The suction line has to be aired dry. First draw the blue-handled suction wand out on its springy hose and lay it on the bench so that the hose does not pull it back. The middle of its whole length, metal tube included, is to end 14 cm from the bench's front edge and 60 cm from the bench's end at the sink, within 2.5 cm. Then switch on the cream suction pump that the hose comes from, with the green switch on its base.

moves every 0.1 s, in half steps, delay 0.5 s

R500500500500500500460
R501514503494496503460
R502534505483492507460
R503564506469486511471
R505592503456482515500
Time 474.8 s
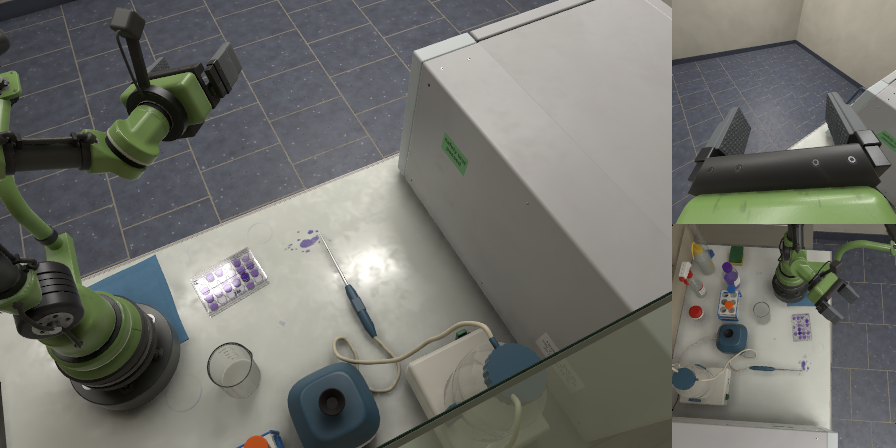C559 R454608377522521595594468485094

R509612496445478518500
R512622486438478519500
R518624475434482517500
R522624464432484513500
R526622451431486511500
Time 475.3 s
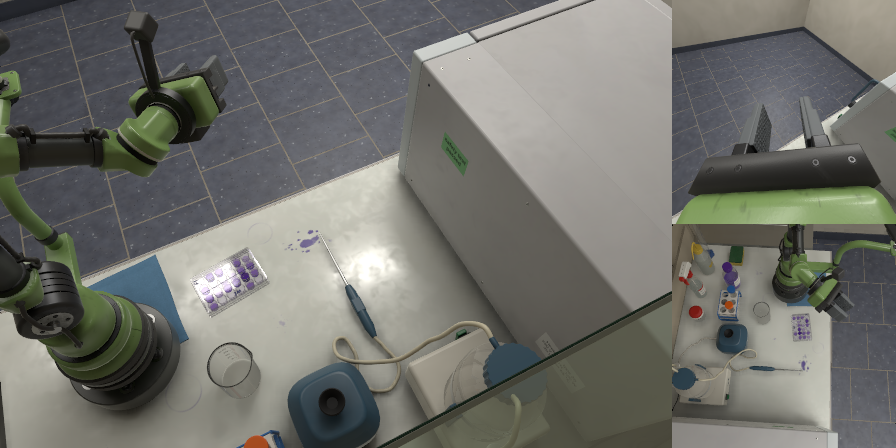C559 R454614378516532593596471493038

R531618442430488508500
R539614432429492505500
R546608427429492501500
R553602422429494496500
R561596417430492490500
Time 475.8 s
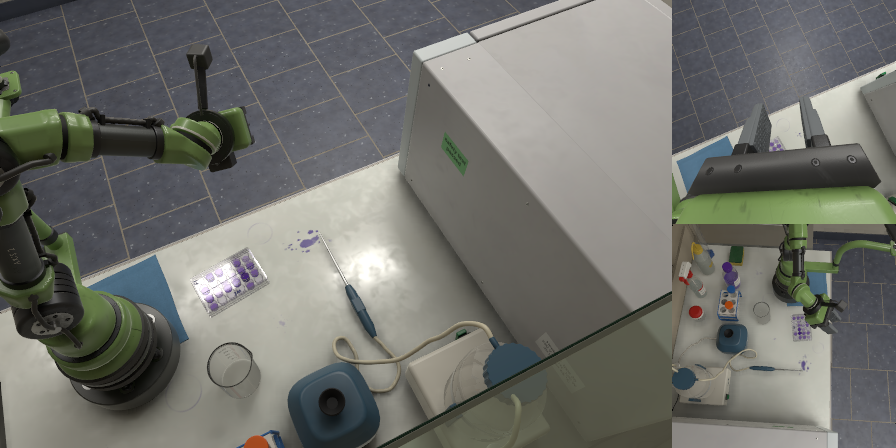C559 R458639374497570571598487517038

R567590413431492486500
R574584413432492479500
R584576416432492475500
R591568419435490470500
R599562426439486465500
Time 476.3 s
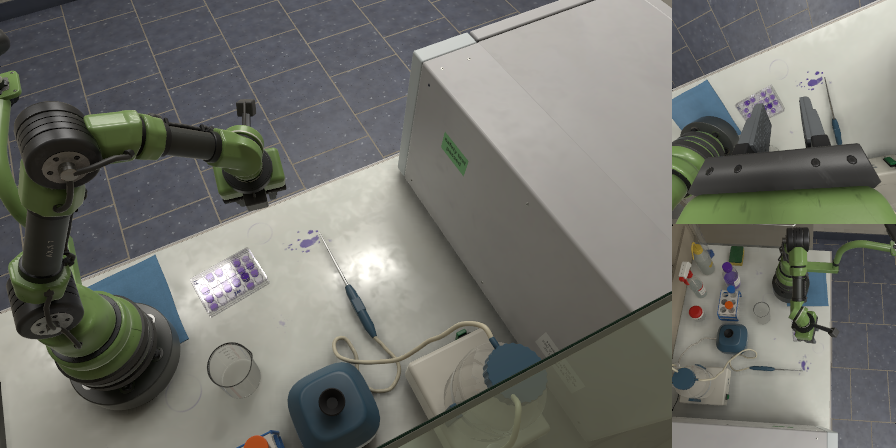C559 R466662359491596528597501526038

R605560431444482461500
R608560438453482461500
R606560446463482467500
R591556453475486475500
R570550463
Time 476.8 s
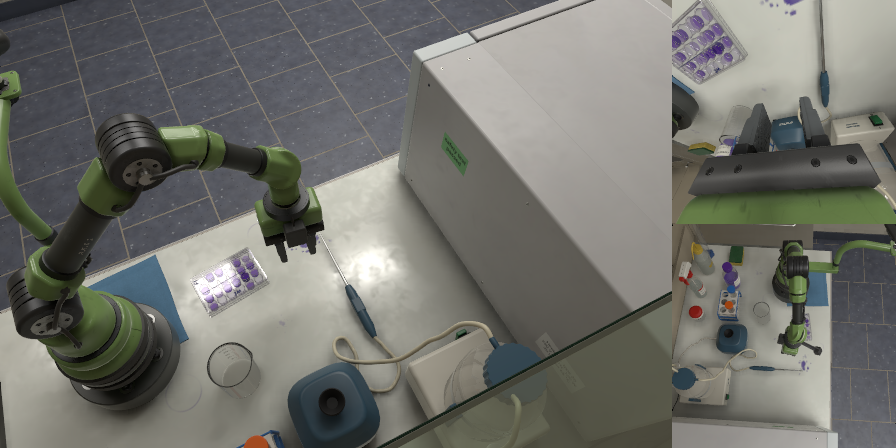C559 R482679341506598479595501531038

R544536473
R524520485
hold
hold
hold
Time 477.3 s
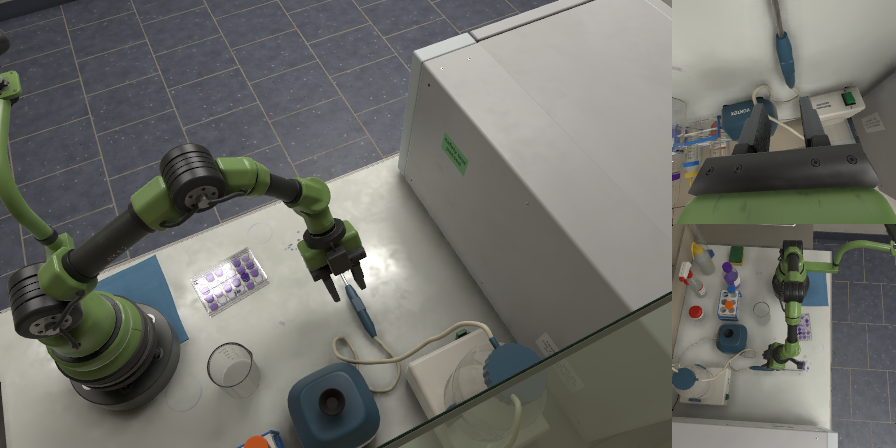C559 R503692329530584454590491543038

R500502500
R500518500
R500536500500498500500
R502552501
R502556501
R504550502
R502540501
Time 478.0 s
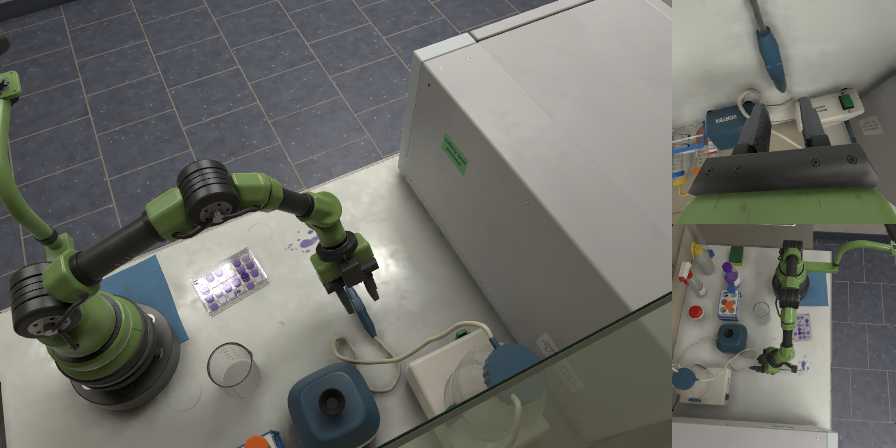C559 R507696326532583454589490544038

R502524501
hold
hold
hold
R500500500500498500462
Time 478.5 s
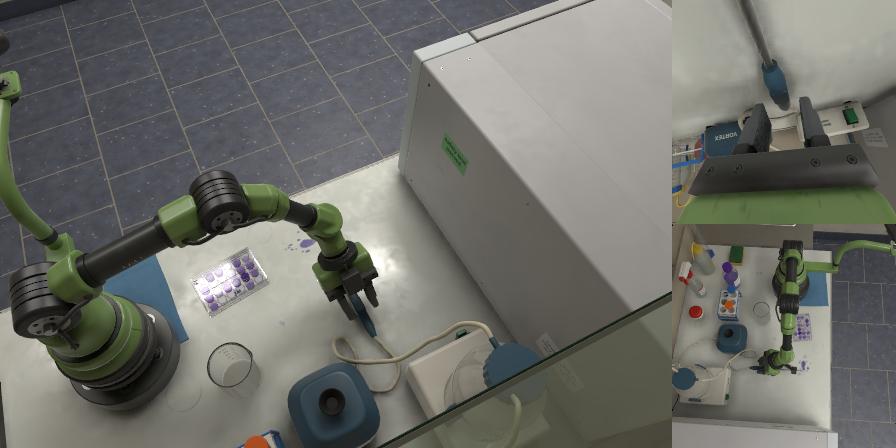C559 R508705326532583454589490545038

hold
hold
hold
R499496502
R494478506
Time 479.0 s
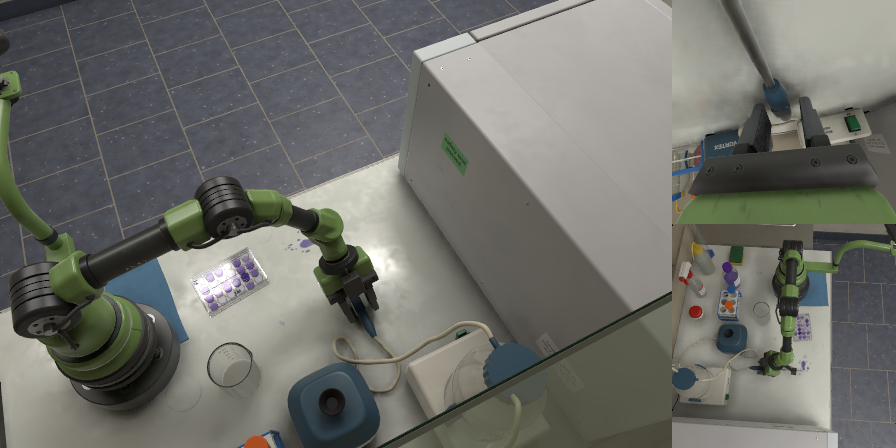C559 R508708327532583454589490545038

R489458517500498500500
R471446541499492502500
R453448566498484504500
R438470587495478504500
R435496592497476505500
R445522577498482504500
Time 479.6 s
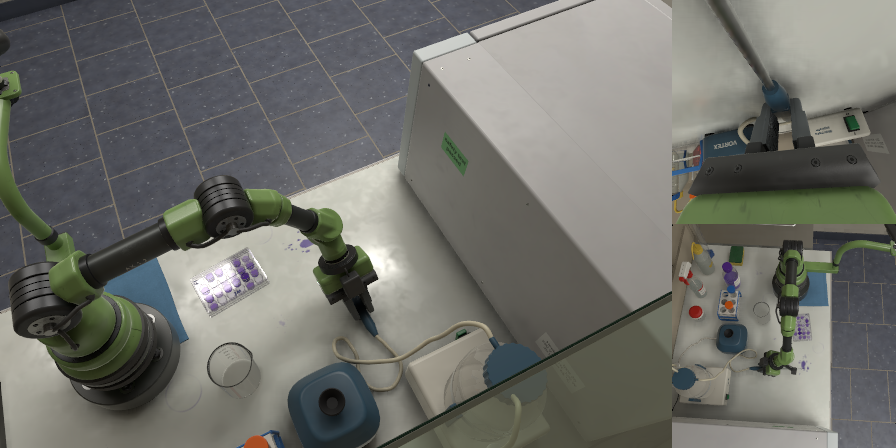C559 R508707327533583454589490545018

R459534555499488502500
R477530531
hold
hold
hold
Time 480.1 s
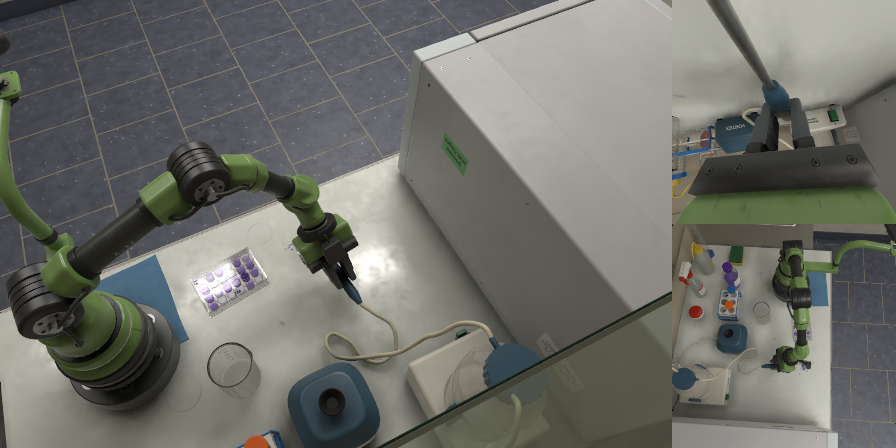C559 R499699340536583457583492555018

hold
hold
R500508500
R500516500
R500524500
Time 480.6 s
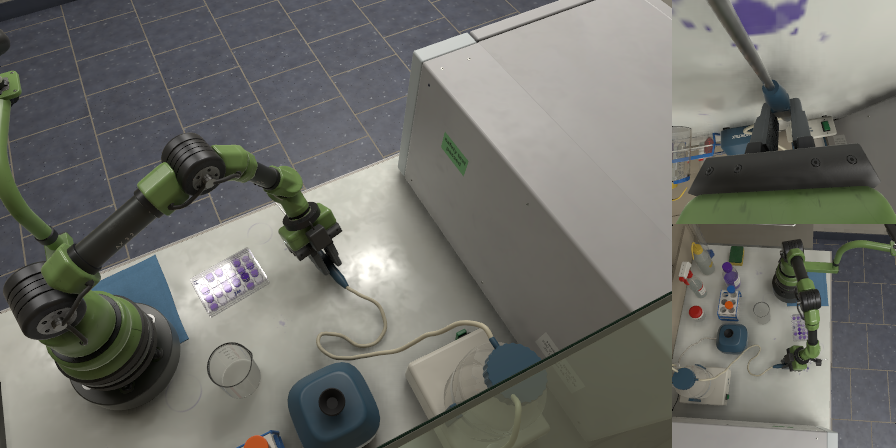C559 R494704347538583458580493559018

R500524500
hold
R500508500
hold
hold
hold
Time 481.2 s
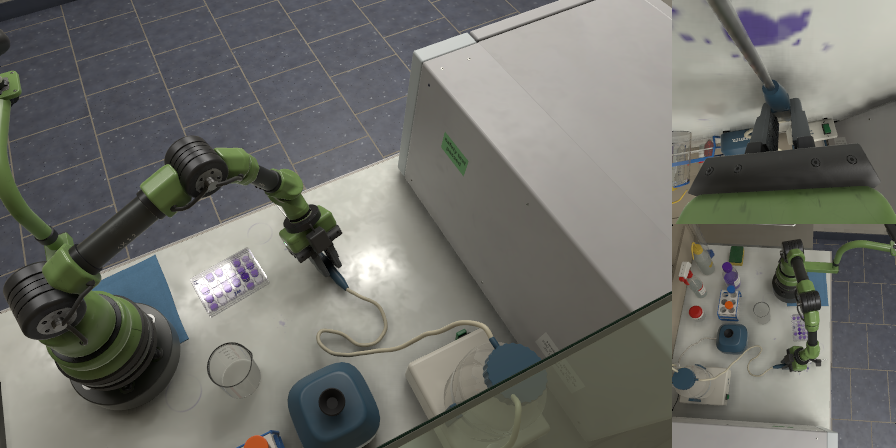C559 R494706347538583458580493559018

R500500500500500500520
hold
hold
hold
R501496498
R504476493
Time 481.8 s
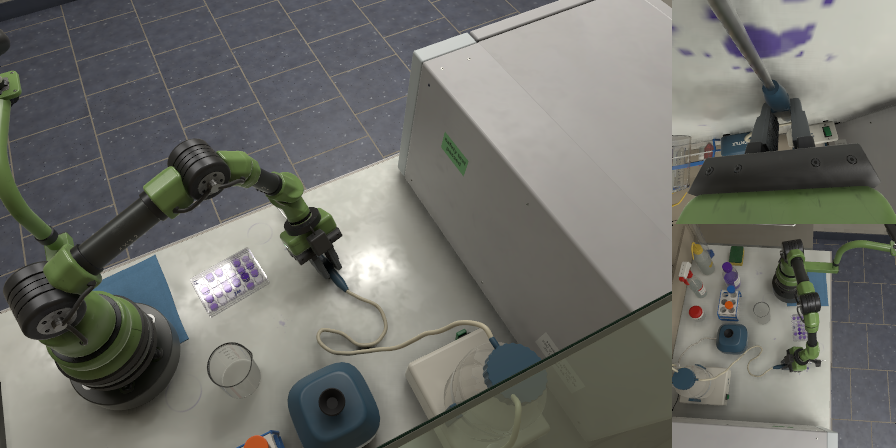C559 R494708347538583458580493559018

R511454488503502499500
R528444481508510493500
R551450477516518488500
R566472474521526482500
R577492475526530477500
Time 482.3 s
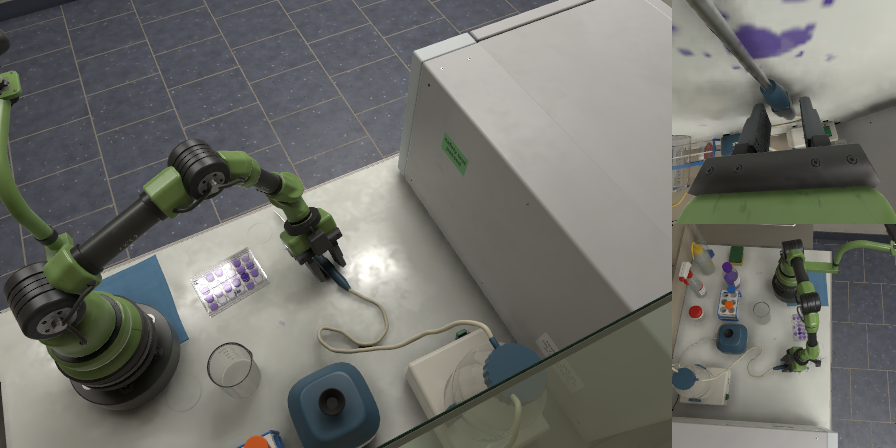C559 R494708347538583458580493559038

R577506475527532476500
R579512472527534476500
R576510468526532473500
R576508464526532473500
R575506458526532473500
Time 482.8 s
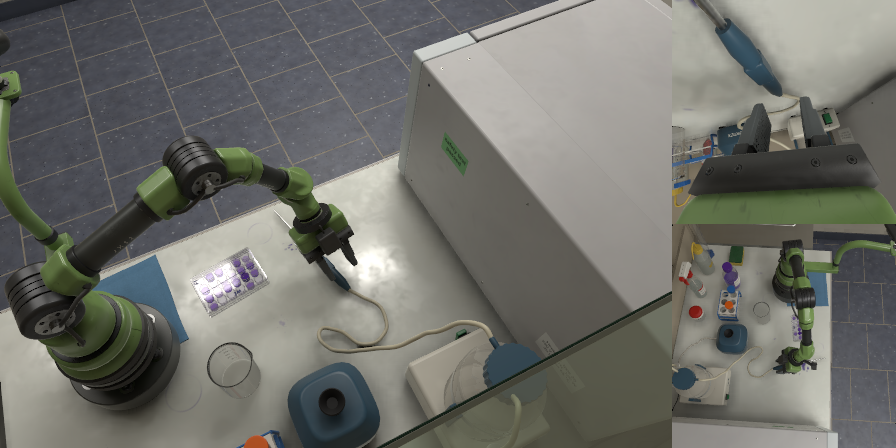C559 R501699344539583461584484552038

R574506456526532473500
R571504452526532473500
R565502451523530474500
R554500454521524477500
R540500463516518483500
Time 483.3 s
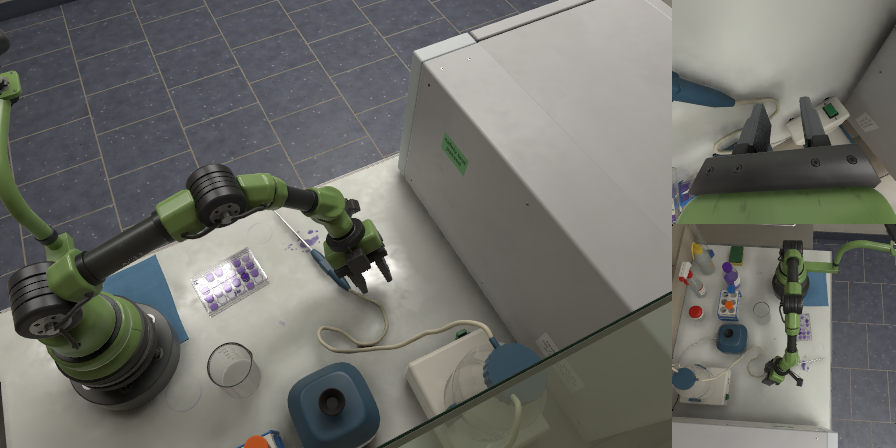C559 R517700337546582467589461526038

R523500478510510490500
R512500490
hold
hold
hold
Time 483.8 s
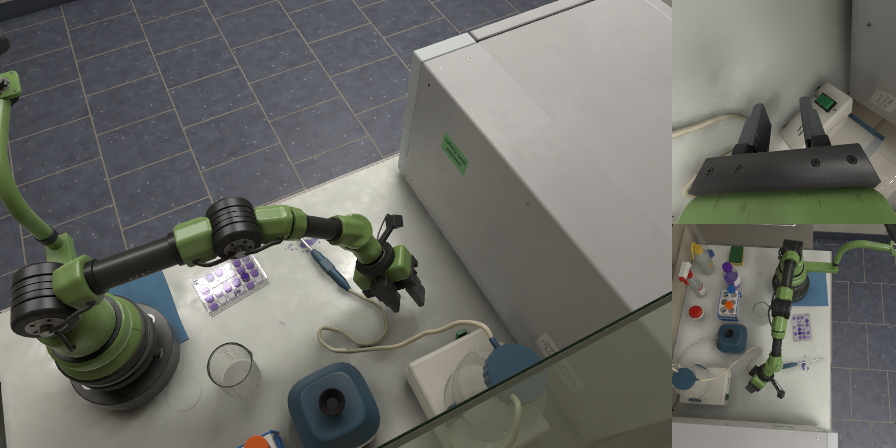C559 R531701327554579470582443498038

R516502495498496495462
R532504490499490488500
R547506484501484482500
R551506482500480479500
R554506479501478478500
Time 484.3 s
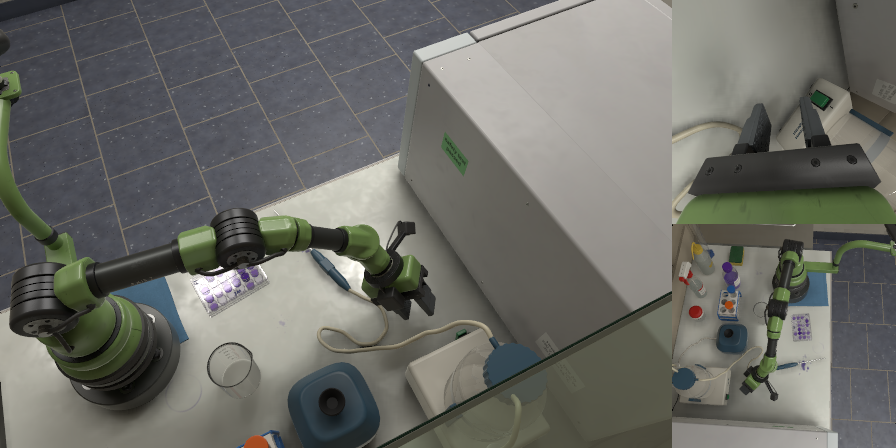C559 R534701324556578471579440492038

R553504478499478477500
R545500476500482479500
R533496477499486486500
R520492479
R514490482500496496500
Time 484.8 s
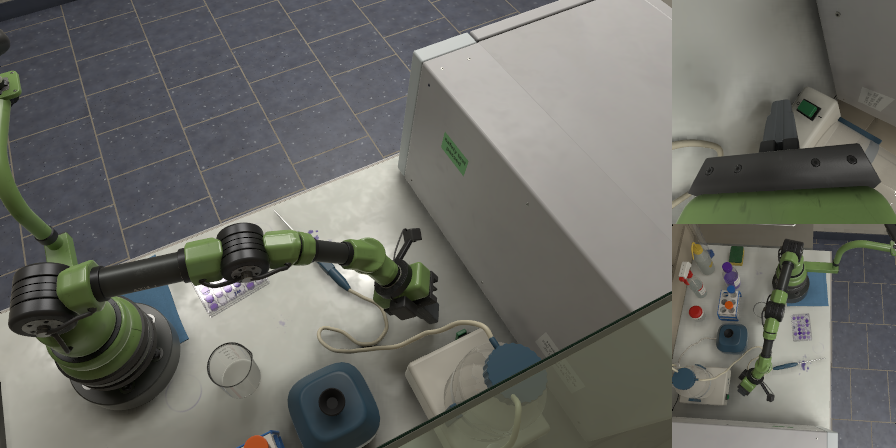C559 R541702322566572476574432499000

R511486483
R508488481
R505492482
R500498487497502501500
R492498502497500505500
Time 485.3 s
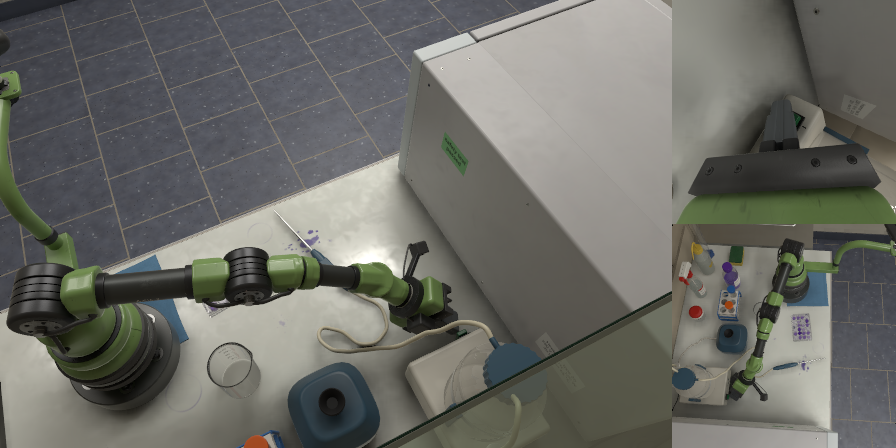C559 R548702317575564483565425507000

R480494521496496512500
R467484537497492519500
R457476543496490520500
R464478529498494517500
R478486515
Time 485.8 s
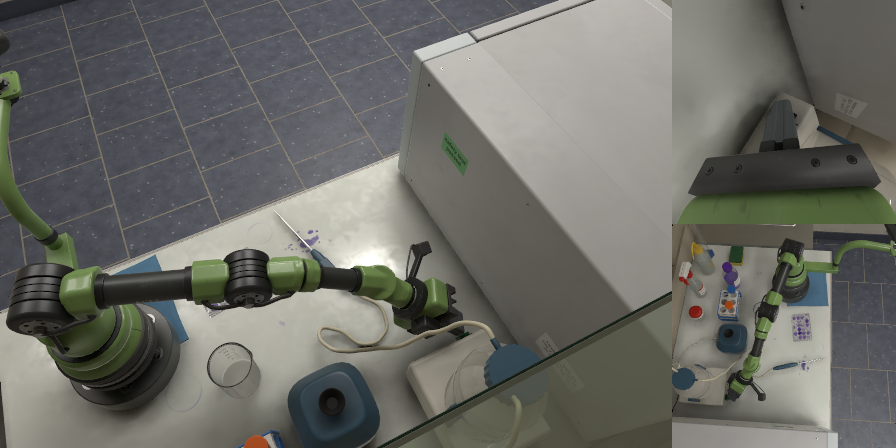C559 R550700316576563485564424508000

R491496504
hold
hold
hold
R484488509497496505540
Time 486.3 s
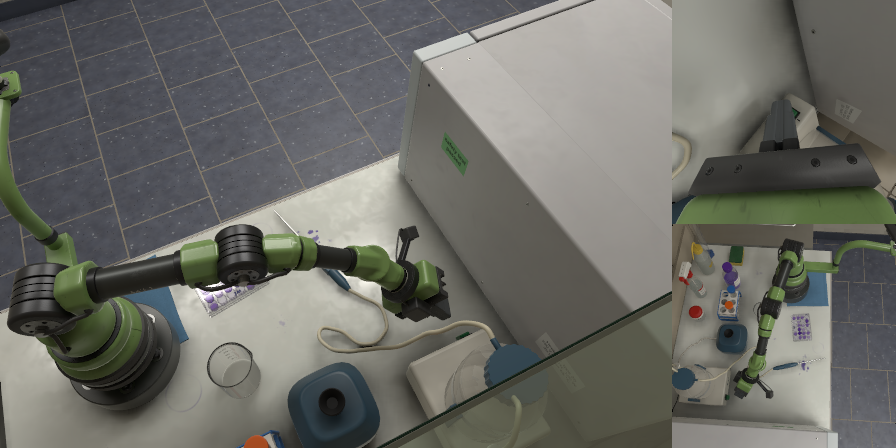C559 R543696322569571487572432512000

R465474520496494512540
R439460529495490518540
R424456532496490520540
R422460526496490520540
R433468519496492516525
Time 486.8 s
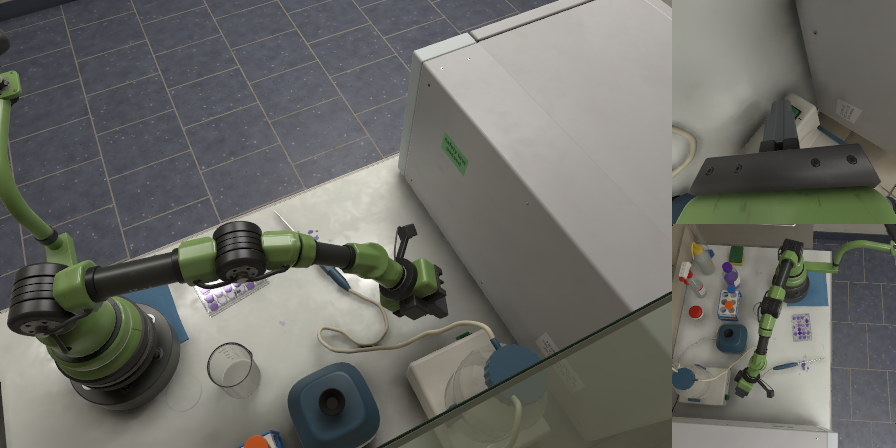C559 R543696323569572487573433512000

R457482509
R478492504
hold
hold
hold
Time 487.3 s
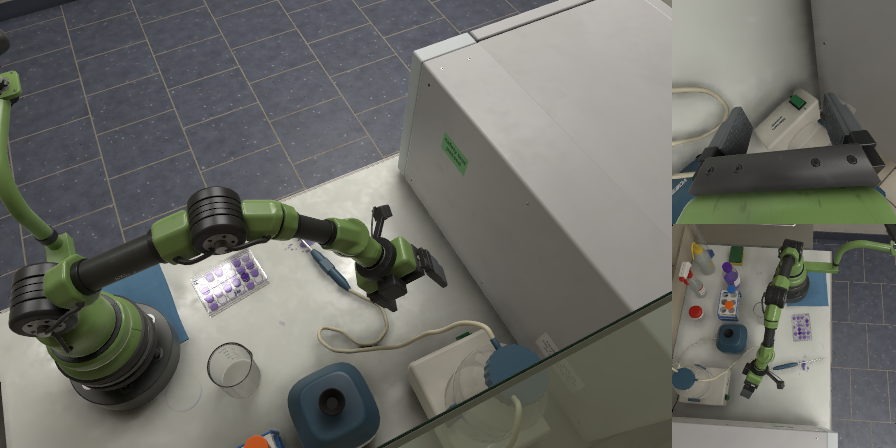C559 R530688328560579489579442519094

hold
hold
hold
hold
hold
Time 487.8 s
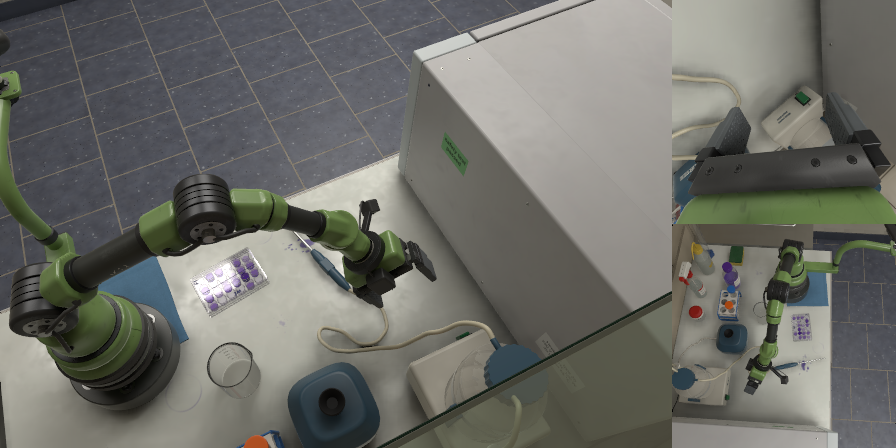C559 R526686329558580489581445521094

hold
hold
hold
hold
hold
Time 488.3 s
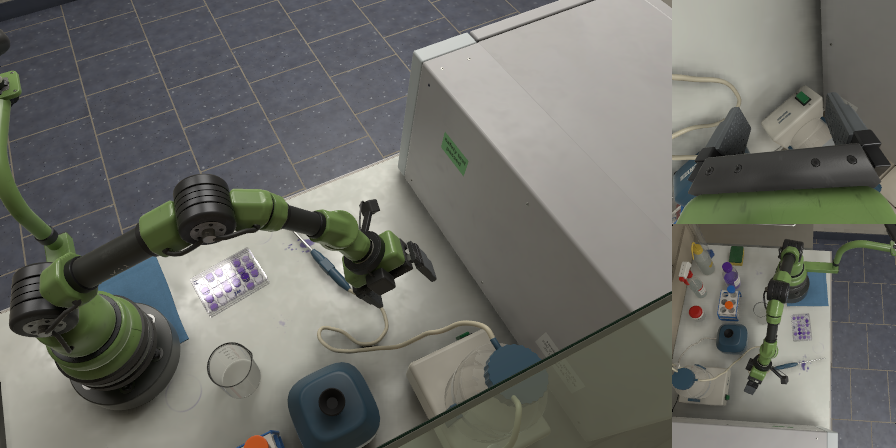C559 R526686329558581489581445521094

done
